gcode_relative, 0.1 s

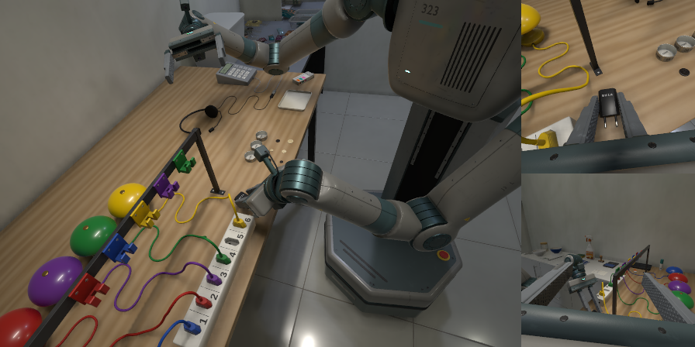R 509 -407 301, 46 89 -7, 88 -46 -14, 128. L 557 -196 19, 16 -68 -72, -97 -24 0, 34. Camera 742 229 596, -34 -59 -73, -79 60 -12

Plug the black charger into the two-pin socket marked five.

T2 G91 G1 X-2.0 Y-0.5 Z4.8 A0.0 B0.0 C-0.5 S24.2
